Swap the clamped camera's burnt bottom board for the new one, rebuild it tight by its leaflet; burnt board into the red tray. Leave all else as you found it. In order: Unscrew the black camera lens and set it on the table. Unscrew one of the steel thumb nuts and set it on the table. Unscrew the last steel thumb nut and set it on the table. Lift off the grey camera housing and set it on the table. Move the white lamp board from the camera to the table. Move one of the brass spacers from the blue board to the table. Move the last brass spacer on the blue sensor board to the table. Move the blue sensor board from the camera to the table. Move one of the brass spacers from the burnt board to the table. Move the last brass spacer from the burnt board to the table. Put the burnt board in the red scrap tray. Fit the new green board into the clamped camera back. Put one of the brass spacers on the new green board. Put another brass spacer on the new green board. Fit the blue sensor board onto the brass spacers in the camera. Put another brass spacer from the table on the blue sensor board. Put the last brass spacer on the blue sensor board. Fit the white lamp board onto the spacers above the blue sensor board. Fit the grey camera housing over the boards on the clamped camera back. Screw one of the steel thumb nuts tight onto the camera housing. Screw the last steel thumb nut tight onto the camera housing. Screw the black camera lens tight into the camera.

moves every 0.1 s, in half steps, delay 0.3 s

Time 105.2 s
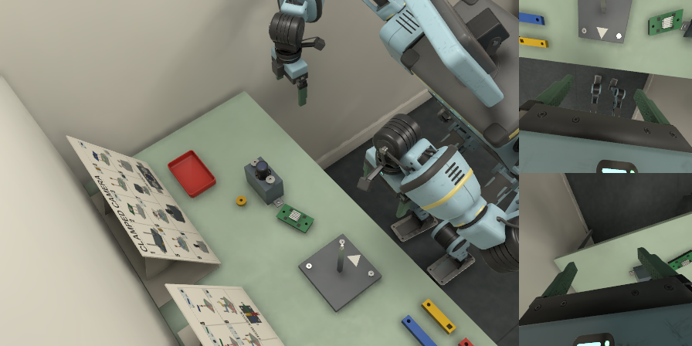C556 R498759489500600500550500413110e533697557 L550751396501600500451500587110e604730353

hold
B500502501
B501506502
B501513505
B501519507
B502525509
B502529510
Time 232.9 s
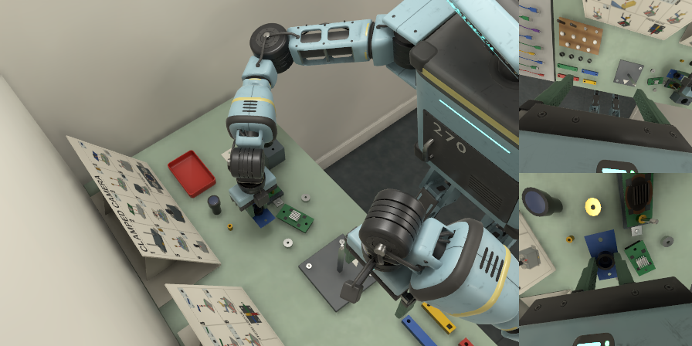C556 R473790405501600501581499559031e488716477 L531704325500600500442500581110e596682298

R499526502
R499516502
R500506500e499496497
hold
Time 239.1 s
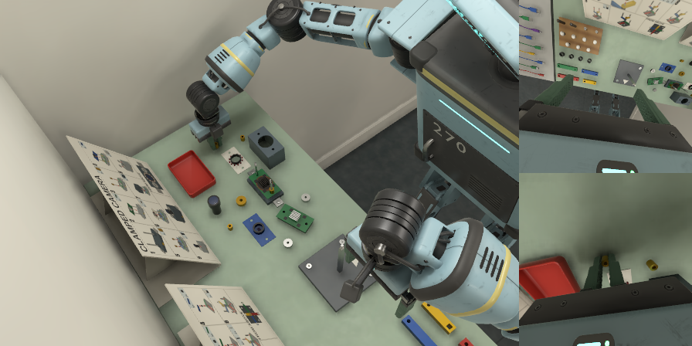C556 R440802475500600500581499559013e500713510 L531704325500600500442500581110e596682298

R500502500500500500513
R500500500
hold
hold
hold
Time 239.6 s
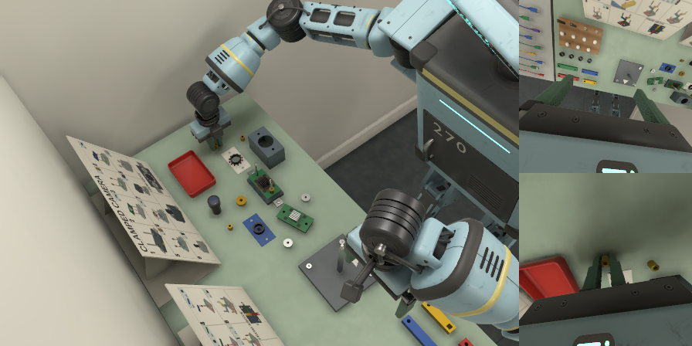C556 R440802475500600500581500559026e500713510 L531704325500600500442500581110e596682298

hold
R500480500
R503460499
R513440488e508470520
R526430473
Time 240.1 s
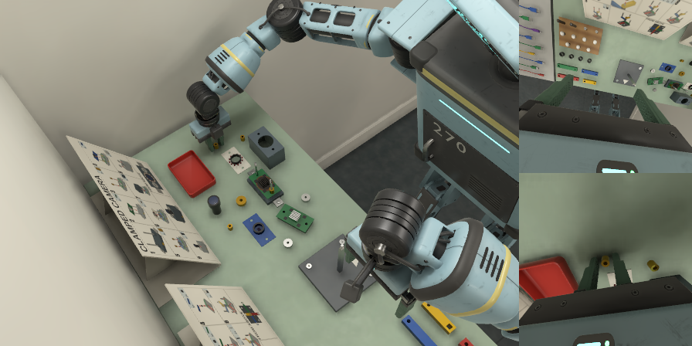C556 R440799475500600500581500559026e500712510 L531704325500600500442500581110e596682298

R541432455
R554444443
R561454435
R565460430
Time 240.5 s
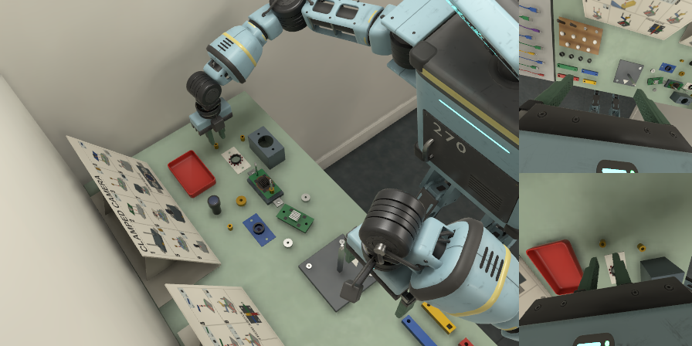C556 R447784468500600500581500559026e502706515 L532704325500600500442500581110e596682298

R565470430
R568476428
R568480426
R568486426e480498472
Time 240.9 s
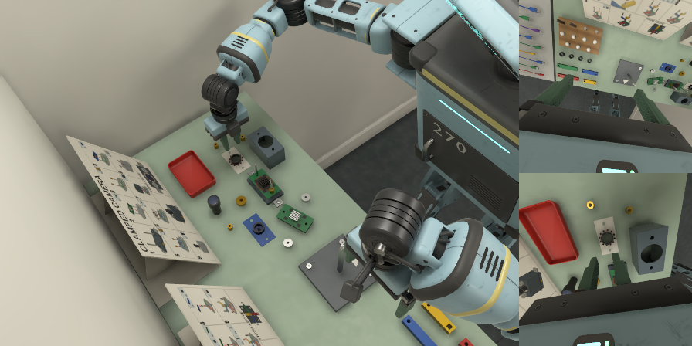C556 R461776452500600500581500559026e503705516 L531704325500600500442500581110e596682298

R568496426e477498464
R568504428
R552518444
R534534463
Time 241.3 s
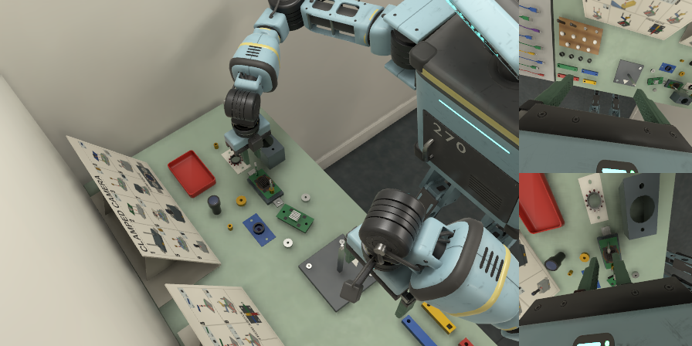C556 R475774438500600500581500559026e499705510 L531704325500600500442500581110e596682298

R517554483
R506570494
R500570500
R500562500
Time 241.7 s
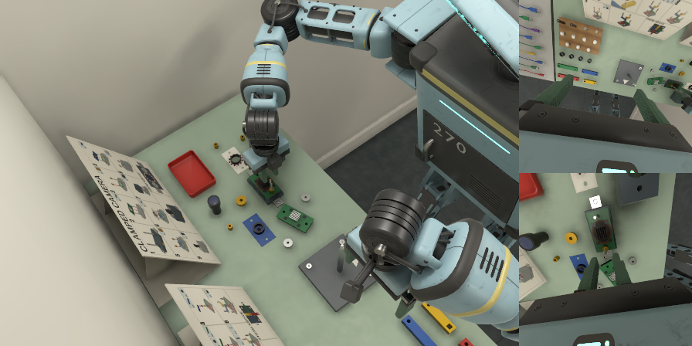C556 R483781429500600500581500559026e495709503 L531704325500600500442500581110e596682298

R500540500
R500522500
hold
hold
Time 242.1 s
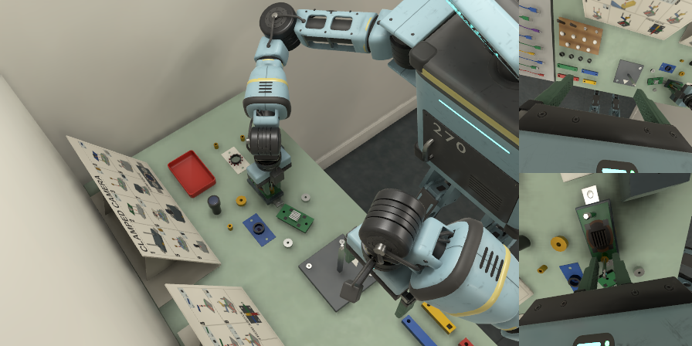C556 R483794429501600500581499559026e495713501 L531704325500600500442500581110e596682298

R500500500500500500474
hold
hold
hold
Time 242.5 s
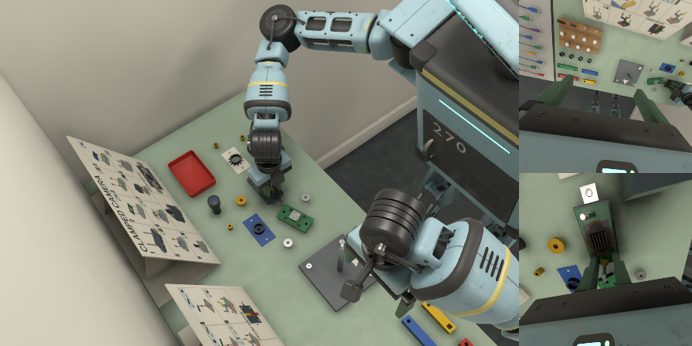C556 R483795429501600500581500559017e495714501 L531704325500600500442500581110e596682298

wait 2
R499486502
R499472502
R502454501
R502440501
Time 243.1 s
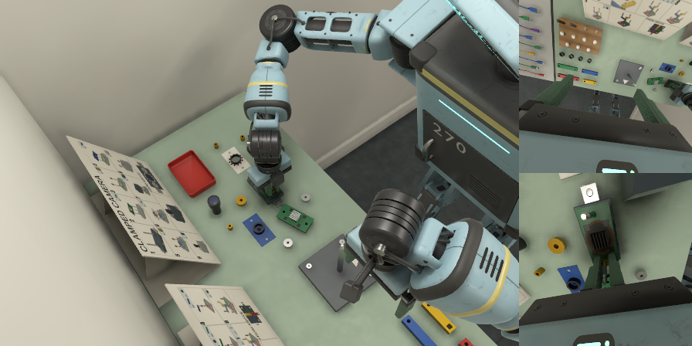C556 R483794429501600500581500559013e495714501 L531704325500600500442500581110e596682298

R501436503e502472511
R498440499
R490454486
R480472467
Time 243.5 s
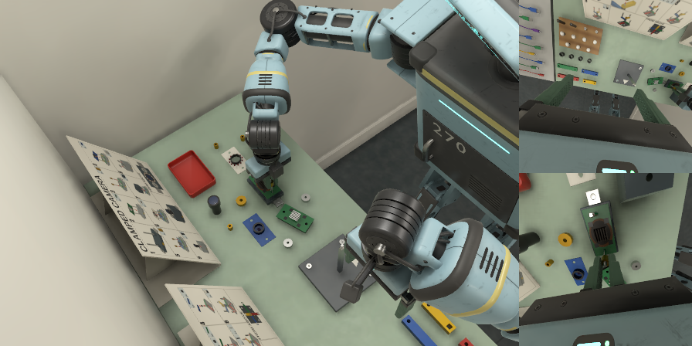C556 R483780429500600500581500559013e495709503 L531704325500600500442500581110e596682298

R461494442
R448512425
R444526419
R444536419e479516410
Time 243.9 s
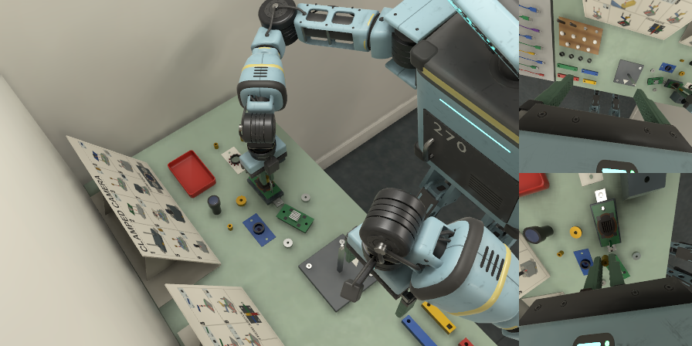C556 R478776422501600500581499559013e492708497 L532704326500600500442500581110e596682298

R446548424e485520410
R451556430e494528413
R462568444e502534427
R473574463
